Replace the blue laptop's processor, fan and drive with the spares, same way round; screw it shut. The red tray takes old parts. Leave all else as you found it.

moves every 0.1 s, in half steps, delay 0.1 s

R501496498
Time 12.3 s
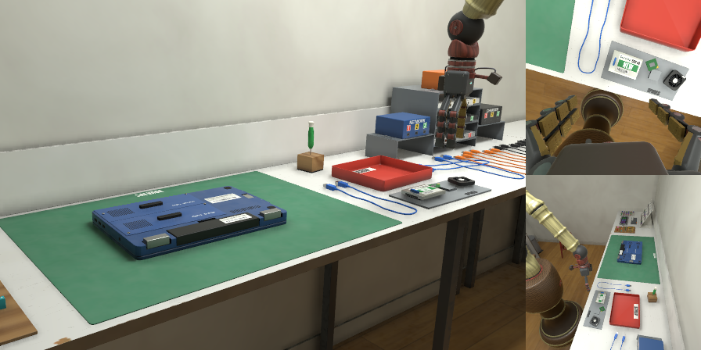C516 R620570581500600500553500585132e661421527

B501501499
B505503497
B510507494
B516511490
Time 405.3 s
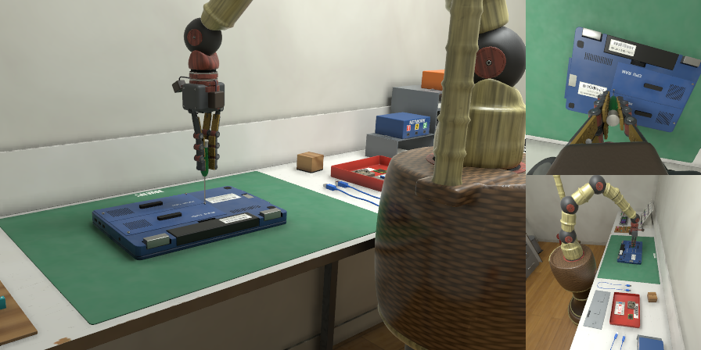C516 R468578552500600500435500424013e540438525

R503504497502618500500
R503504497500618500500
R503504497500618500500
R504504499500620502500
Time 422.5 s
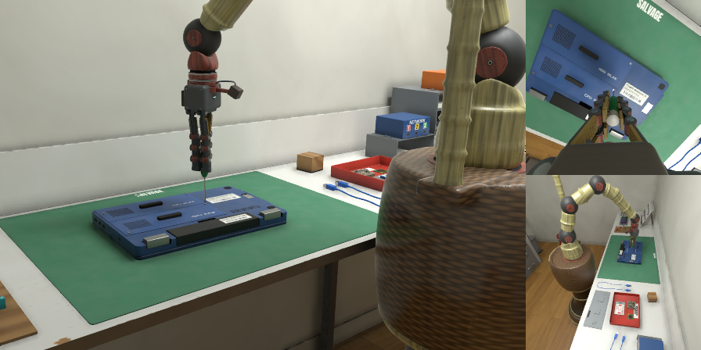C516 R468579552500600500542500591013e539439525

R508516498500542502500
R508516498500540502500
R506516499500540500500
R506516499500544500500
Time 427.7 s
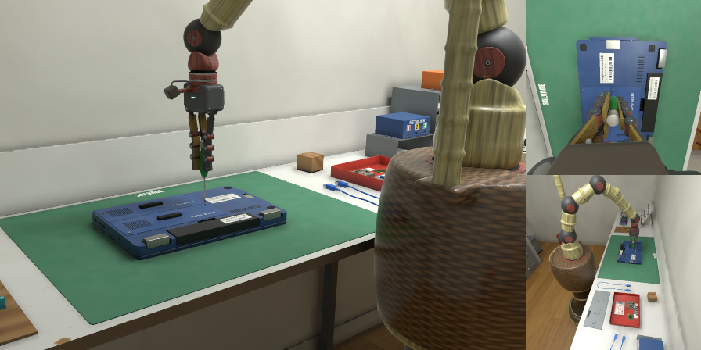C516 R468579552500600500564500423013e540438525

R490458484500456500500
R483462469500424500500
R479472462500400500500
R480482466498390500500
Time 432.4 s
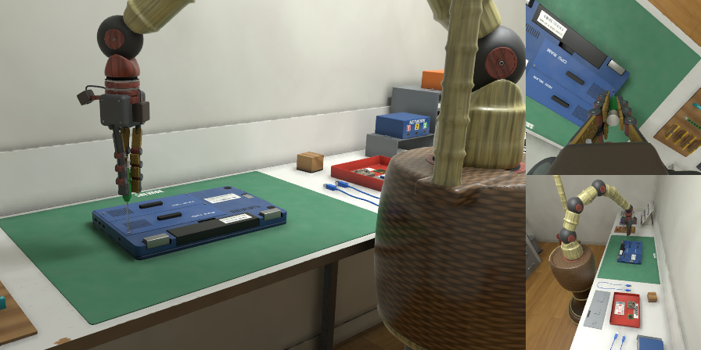C516 R435578504499600500475500403013e522449502

R504506499500548500500
R506506499500594500500
R506506499500616500500
R506506499500616500500
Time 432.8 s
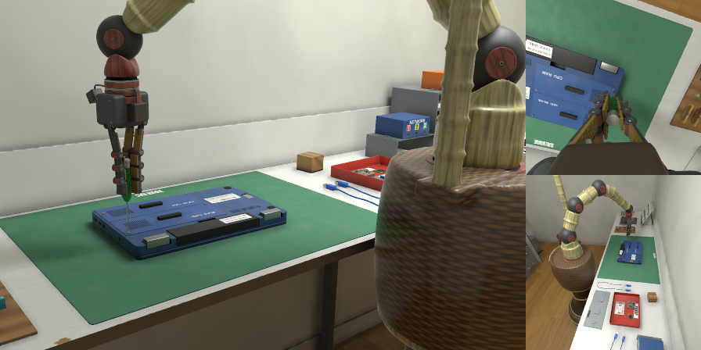C516 R435578504500600500438500421013e522449502

R506506499500618500500
R506506499502618500500
R504506499500618500500
R504506499500618500500
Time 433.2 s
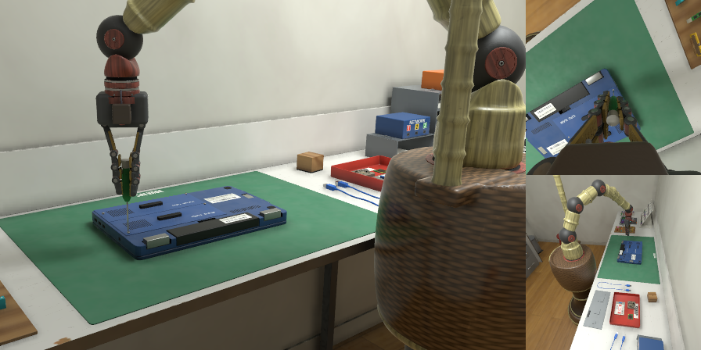C516 R435578503499600501400499493013e522449502

R504506499500618500500
R504506499500618500500
R506506501500618500500
R506506501500618500500
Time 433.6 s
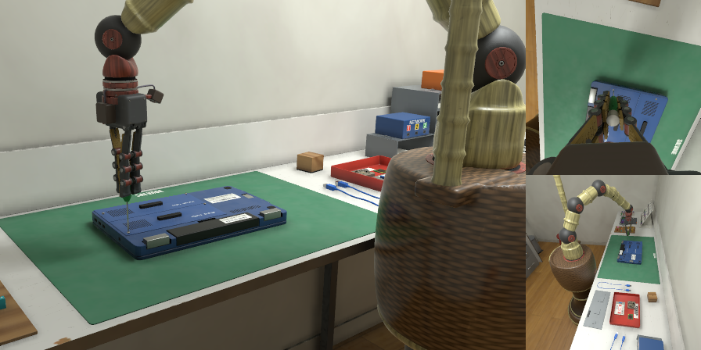C516 R435578503500600501428500570013e521449502

R506506501500618500500
R504506499500618500500
R506506499500618500500
R506506501500618500500
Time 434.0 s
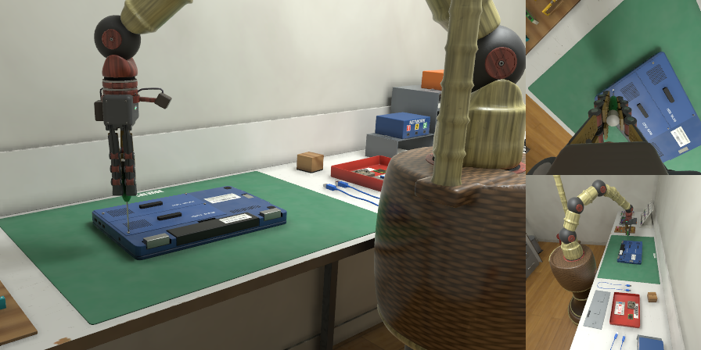C516 R434578503500600501504499600013e521449502

R506506501498618500500
R506506501498618500500
R506506499500618500500
R506506499500618500500
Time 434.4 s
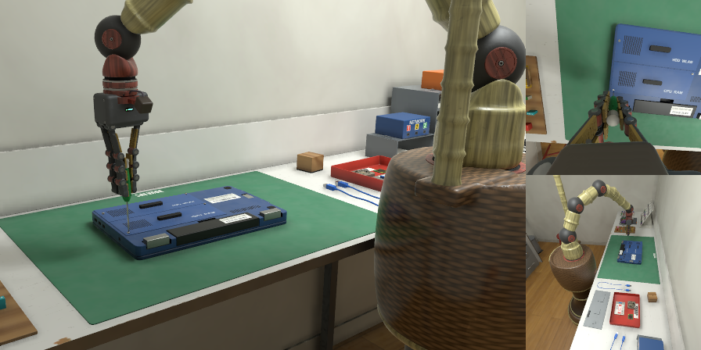C516 R435578504500600500577500564013e521450502

R506506499500618500500
R506506501500618502500
R506506501500618502500
R506506501500618502500
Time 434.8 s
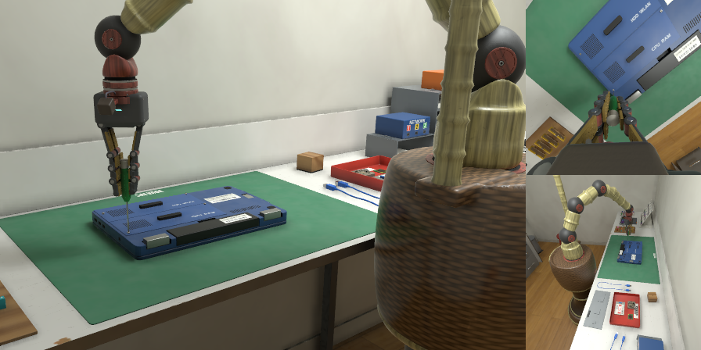C516 R435578504500600500599500486013e521450502

R506506501500618500500
R506506499500618500500
R506506499500620500500
R506506499500612502500
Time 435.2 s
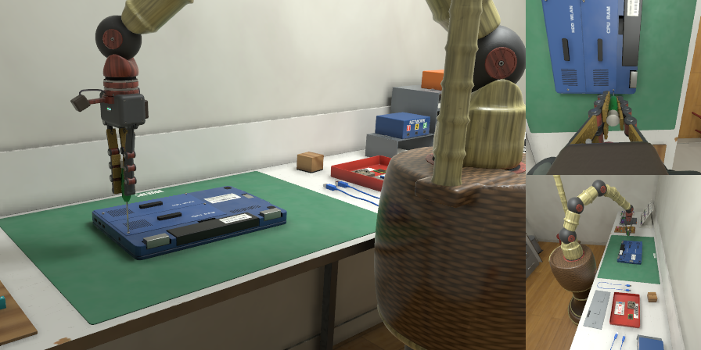C516 R435578504500600500556500417013e521449502

R504500499500572502500
R502494500500520500500
R502492500500458500500
R502492501500410500500
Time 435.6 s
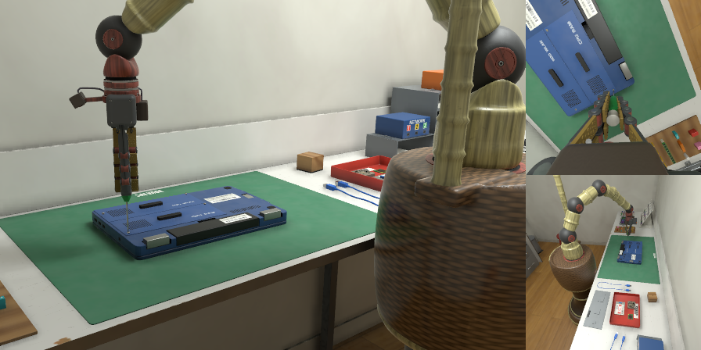C516 R435578504500600500522500402013e522449502

R504492501500384500500
R504494499500380500500
R502496500498380500500
R502498500498380500500
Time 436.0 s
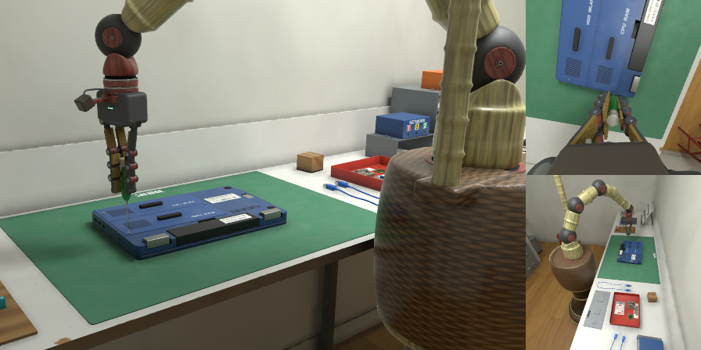C516 R435578504500600500586500449013e522449502

R502496500498380500500
R502496500500380500500
R502496500500378500500
R503496497500378500500
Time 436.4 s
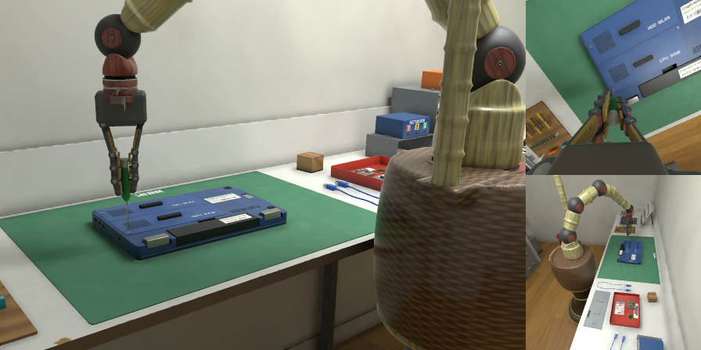C516 R434578504500600500595500532013e522449502

R503496497500380500500
R504496499500380500500
R504496499500380500500
R504496499498378500500
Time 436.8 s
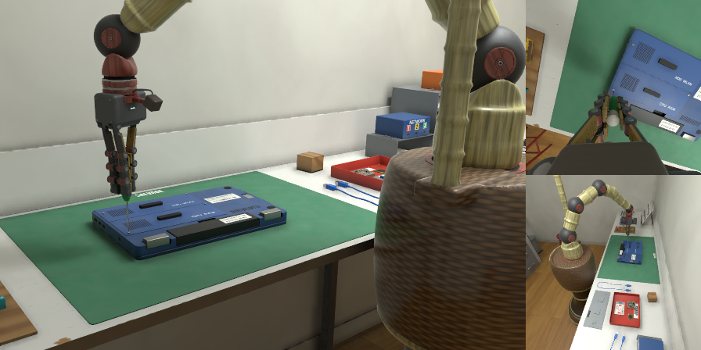C516 R434578503500600500547500588013e522449502

R504496499498378500500
R504498499500380500500
R504496499500380500500
R504496499500380500500
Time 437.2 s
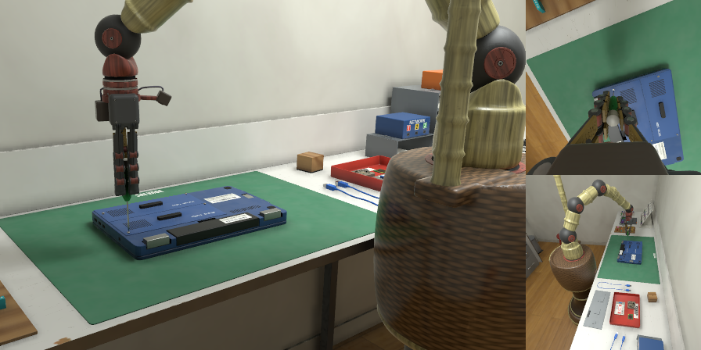C516 R435578503500600500453500588013e522449502

R504496499500380500500
R504496501500378500500
R504496501498378500500
R504496501498388500500
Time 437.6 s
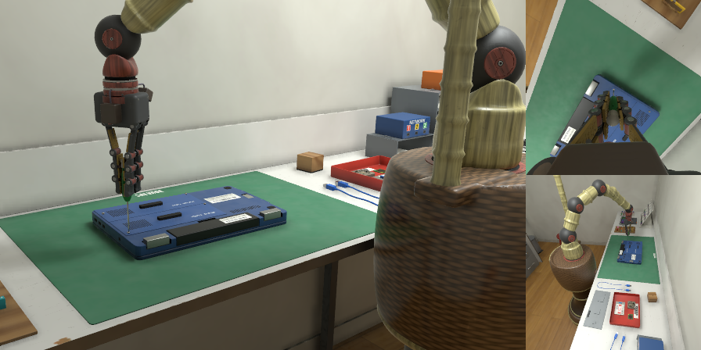C516 R435578503500600500402500521013e522449502

R504502499500428500500
R504506499500470502500
R504506499
hold
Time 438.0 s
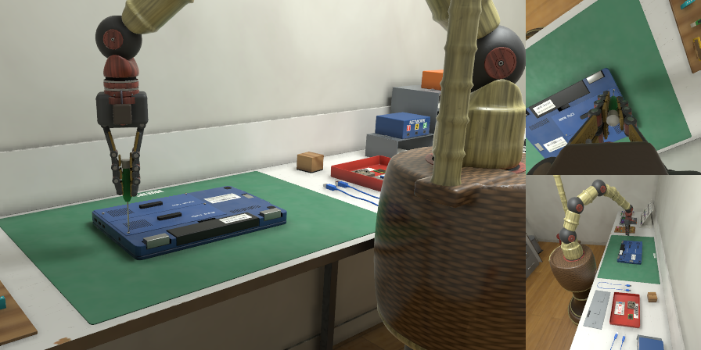C516 R435578504500600500403500477013e522449502

hold
R504506499500550500500
R504506499500598500500
R504506499500620500500
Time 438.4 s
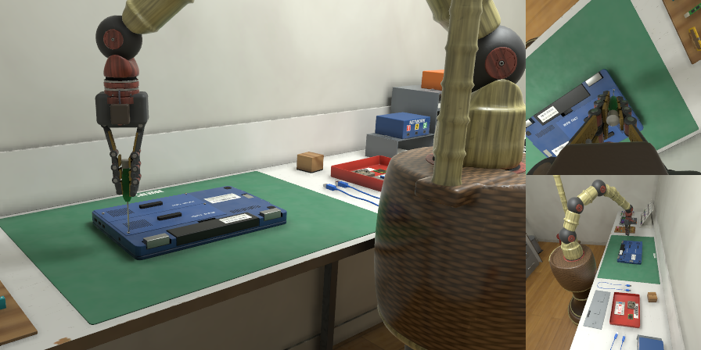C516 R435578503500600500400500499013e522449502

R504506499500622500500
R504506499500624500500
R504506499500624500500
R504506499500624502500
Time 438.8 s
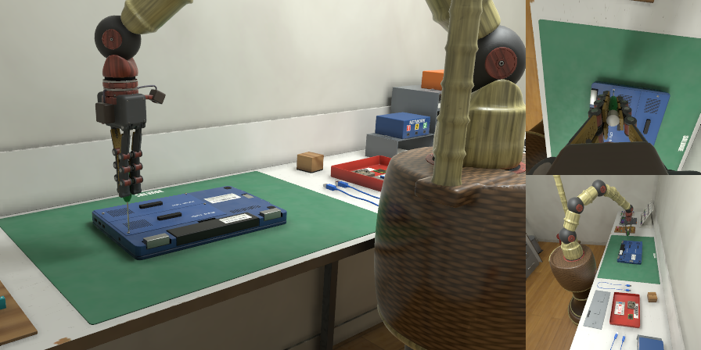C516 R435578503500600500434500575013e521449502

R504506499502624501500
R504506501500624500500
R504506501500624500500
R504506501500624500500
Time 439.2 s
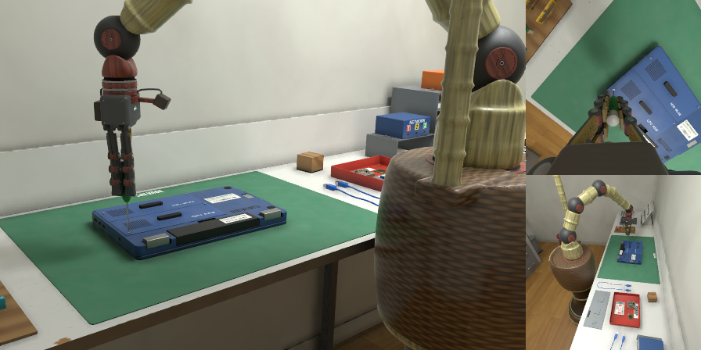C516 R434578503500600500515500599013e521450502

R506506501502624501500
R506506501500624502500
R506506501500622500500
R506506501500622500500
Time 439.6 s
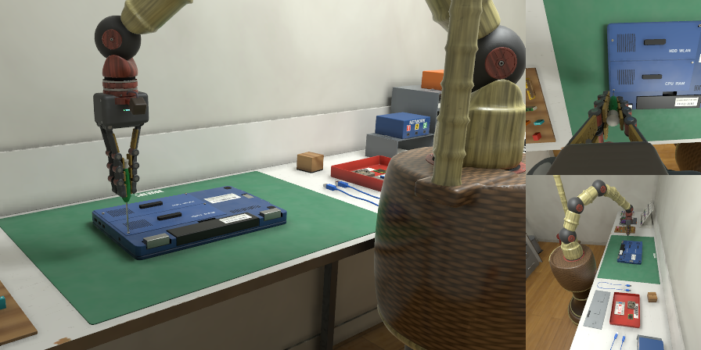C516 R434578504500600500585500552013e521449502

R506506501500624500500
R506506501500624500500
R506506501500624500500
R508506498500624500500
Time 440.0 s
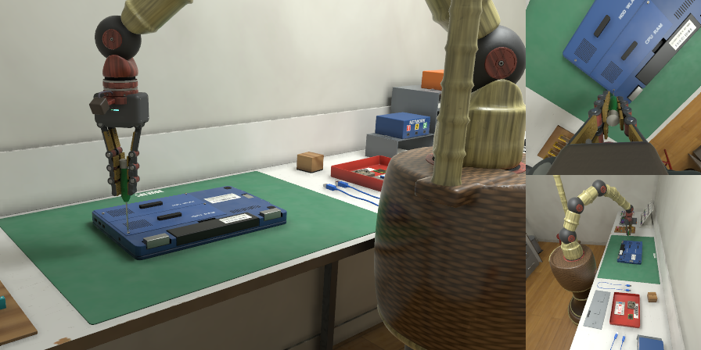C516 R434578504500600500595500469013e521449502

R508506498500624500500
R508506498500624500500
R506506499500616500500
R504500499500574500500
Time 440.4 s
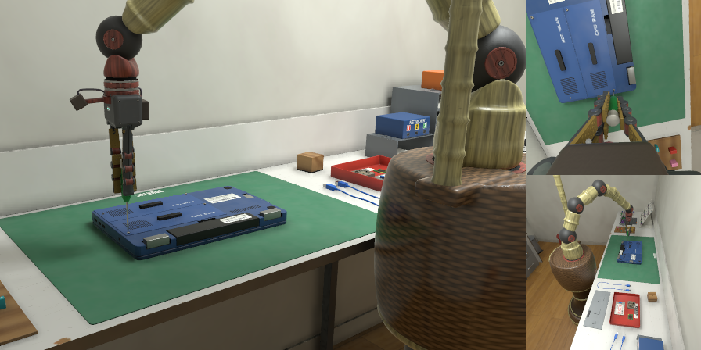C516 R435578504500600500538500408013e521449502

R504494499500524500500
R502492500500460500500
R502492500498410500500
R502494500498384500500
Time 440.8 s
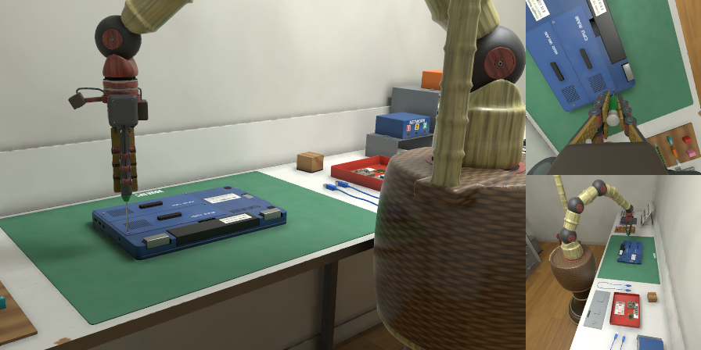C516 R435578504500600500538500407013e522449502

R504496499498380500500
R502496500500380500500
R502496500500380500500
R502496500500380500500
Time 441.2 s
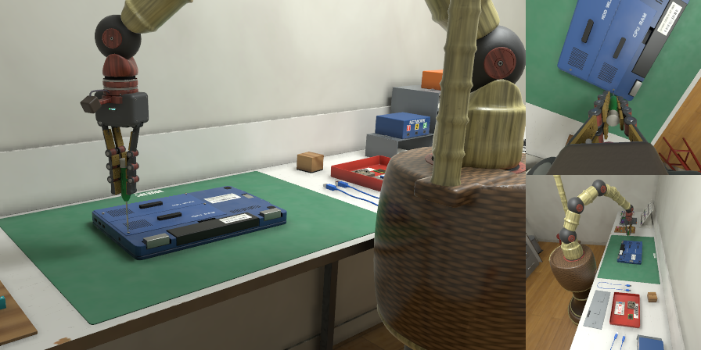C516 R434578504500600500595500468013e522449502

R504496499498380500500
R504496499498378500500
R502496500500378500500
R502496500500380500500
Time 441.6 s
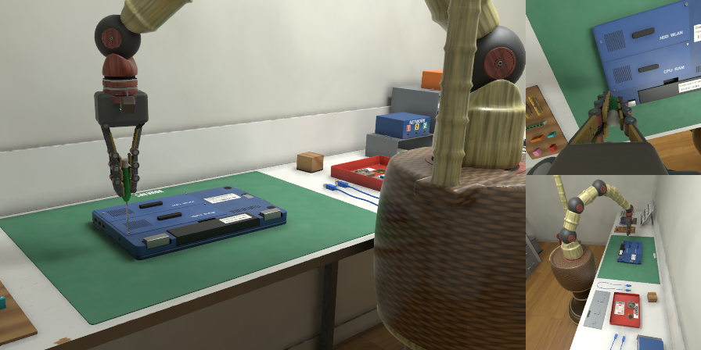C516 R434578504500600500586500552013e522449502

R503496497500380500500
R503496497500378500500
R504496499500378500500
R504496499498380500500
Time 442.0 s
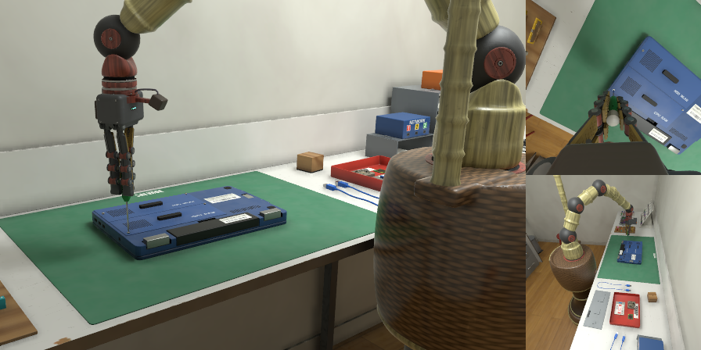C516 R434578503500600500516500599013e521449502

R504496499498380500500
R504496499500380500500
R504496499500380500500
R504496499500378500500
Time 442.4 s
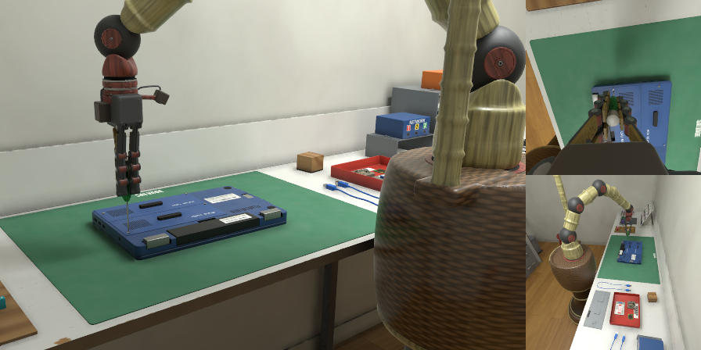C516 R435578503500600500435500576013e522449502

R504496501500378500500
R504496501500380500500
R504498501498388500500
R504502499498426500500
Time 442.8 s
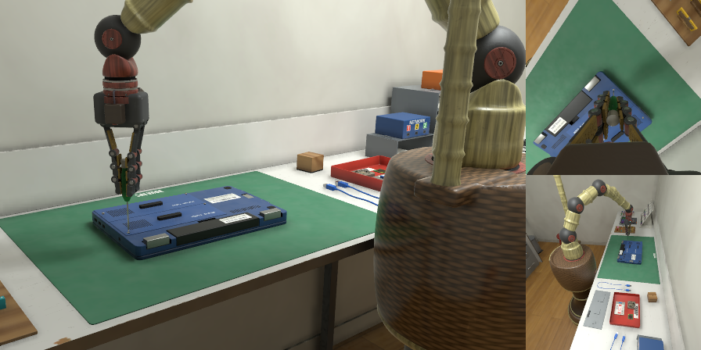C516 R435578503500600501400500500013e522449502

R506506499
R506506499
hold
hold
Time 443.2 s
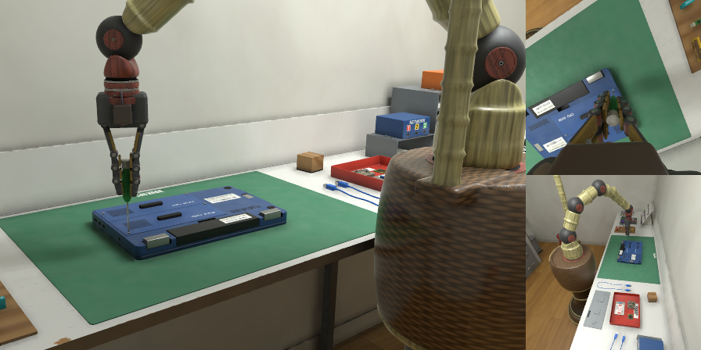C516 R435578503500600500402500478013e522449502

R504506499500548500500
R504506499500598500500
R504506499500622500500
R504506499500622500500
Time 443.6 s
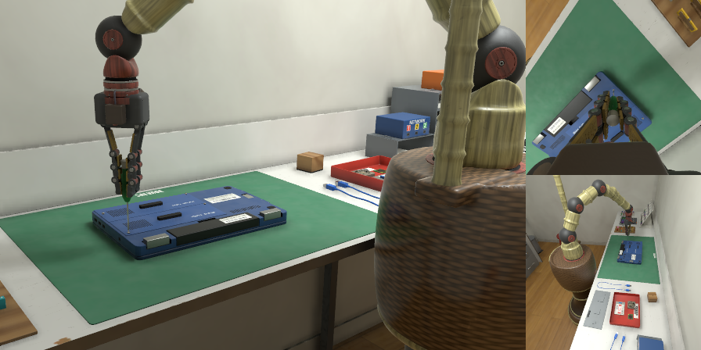C516 R435578503500600500402500520013e521449502

R504506499500622500500
R504506499500624500500
R504506499500624500500
R504506499500624502500
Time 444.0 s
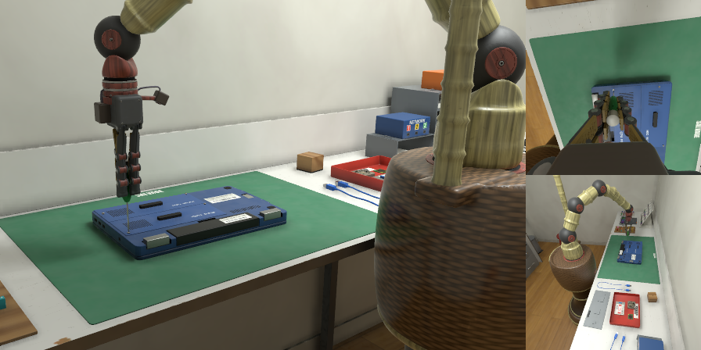C516 R435578503500600500452500588013e521449502

R504506501500624502500
R504506501500624502500
R504506501500624500500
R504506501500624500500
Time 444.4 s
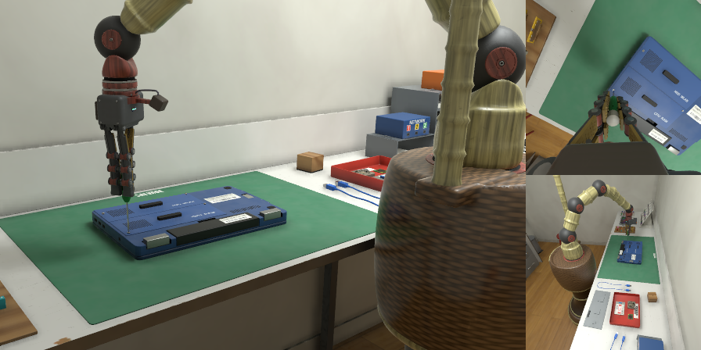C516 R434578503500600500536500593013e521450502

R506506501500624502500
R506506501500624502500
R506506501500622502500
R506506501500622500500
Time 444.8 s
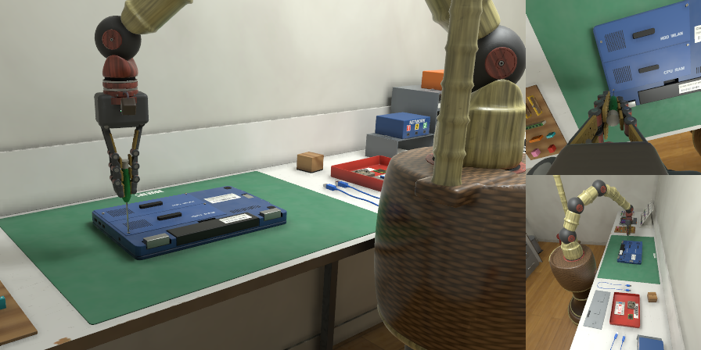C516 R434578504500600500594500533013e521449502

R506506499500624500500
R506506499500624500500
R506506499500624500500
R506506499500624500500
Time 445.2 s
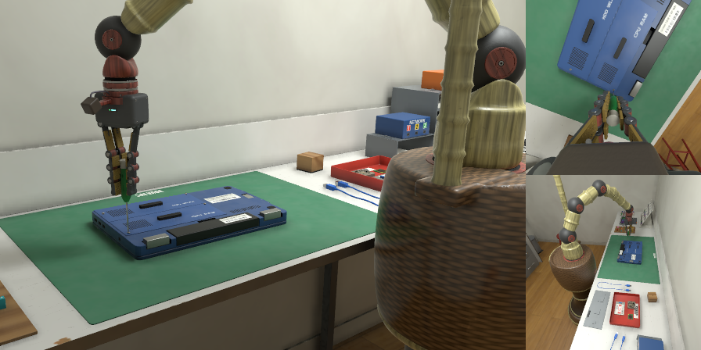C516 R435578504500600500586500450013e521449502

R506506499500624500500
R506504499500616502500
R504498499500576502500
R502492500500524500500
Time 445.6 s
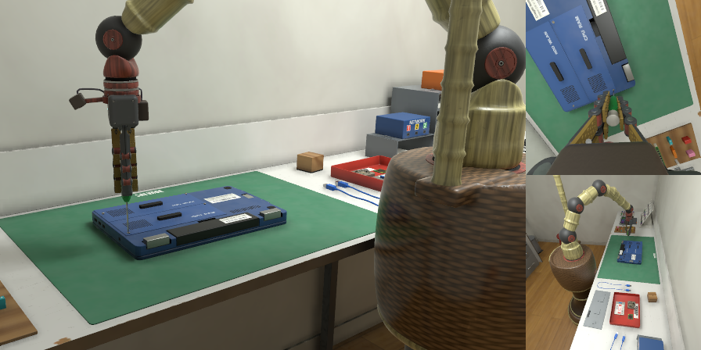C516 R435578504500600500522500402013e521449502

R502492500500460500500
R502492500500410500500
R504494499498384500500
R502494500498380500500
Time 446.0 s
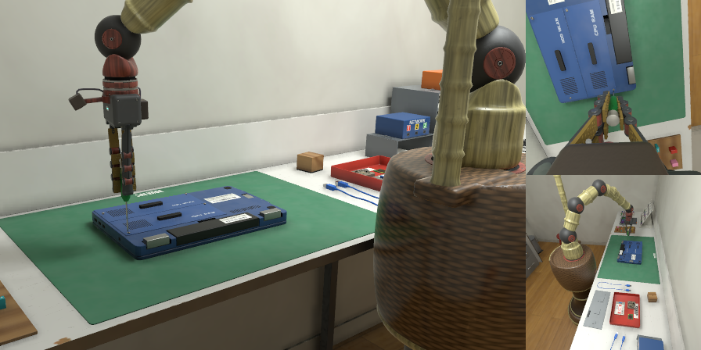C516 R435578504500600500556500417013e522449502

R502496501498380500500
R502496500500380500500
R502496500500378500500
R501496498500378500500
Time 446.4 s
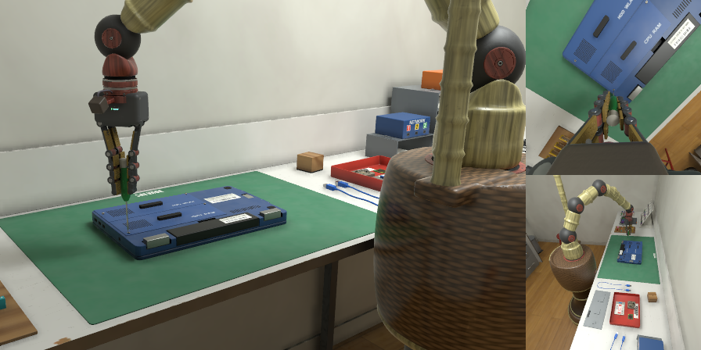C516 R434578504500600500599500489013e521449502

R504496499498380500500
R504496499498380500500
R504496499500380500500
R502496500500378500500
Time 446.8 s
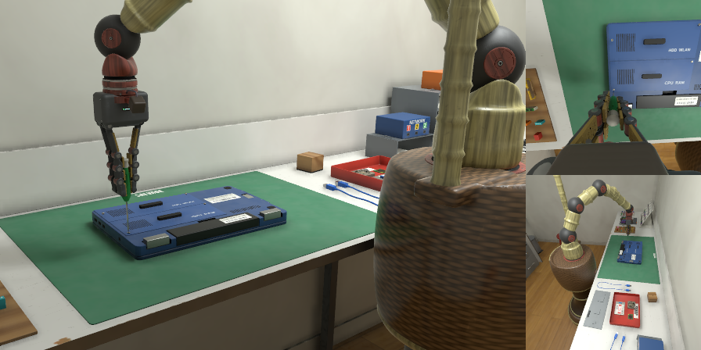C516 R434578504500600499573500569013e521449502

R503496497500378500500
R504496499500380500500
R504496499500380500500
R504496499498380500500
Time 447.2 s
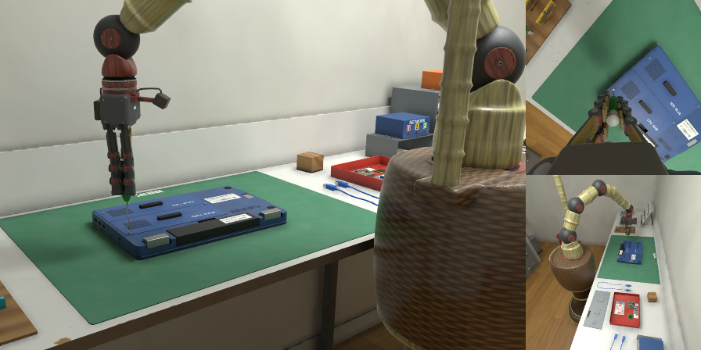C516 R434578503500600500494500600013e521449502

R504496499498378500500
R504498499500378500500
R504496499500380500500
R504496499500380500500
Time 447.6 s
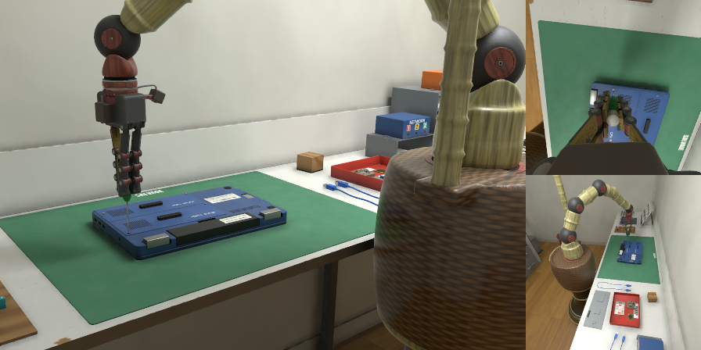C516 R435578503500600500420500560013e521449502

R504496501498380500500
R504498501498386500500
R506508501500426500500
R508518500
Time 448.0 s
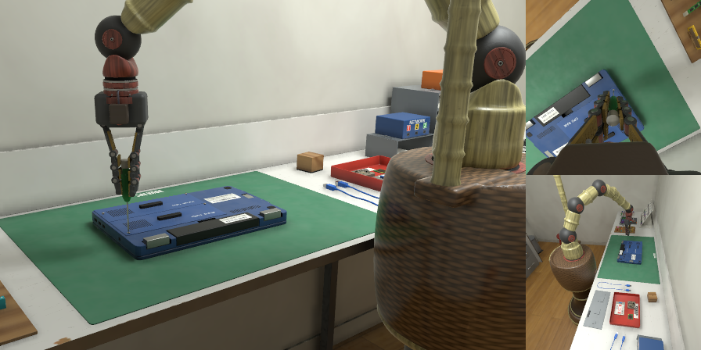C516 R435578503500600500401500483013e522449502

R510520500
R508520500500500500500
hold
hold
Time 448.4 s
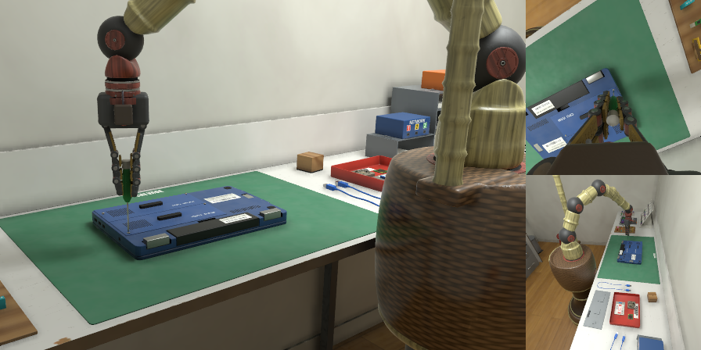C516 R435578503499600500403499477013e521449502

R508520498500546498500
R508520498500590500500
R508520498500612500500
R508520498500608500500
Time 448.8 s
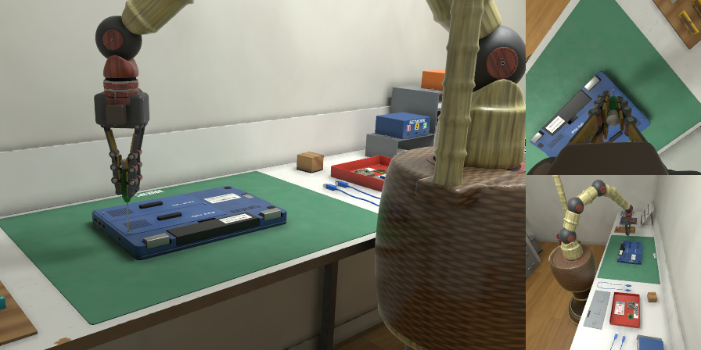C516 R435578503500600500401500517013e521450502

R502496500500464500500
hold
hold
hold
